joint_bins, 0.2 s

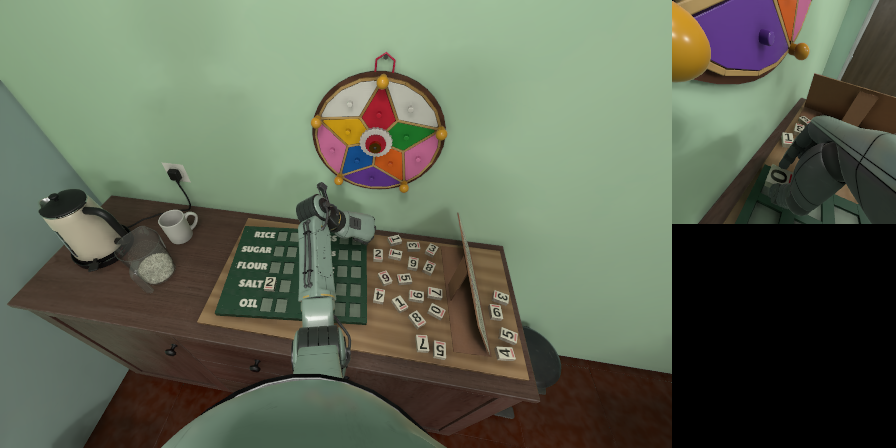R joints 12 28 76 -40 -88 101, 689 -271 71, 35 -14 -93, -34 -94 1, 13, tips 20 33 149, 21 76 150, 9 54 76, -13 52 68. Torso joints 674. Base. Head -16 49. Camera 106 -22 832, 63 -19 -75, -28 -96 0

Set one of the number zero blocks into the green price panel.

126 128 124 127 130 132 0 128 128 128 128 128 128 128 128 128 128 128 128 128 128 128 128 128 128
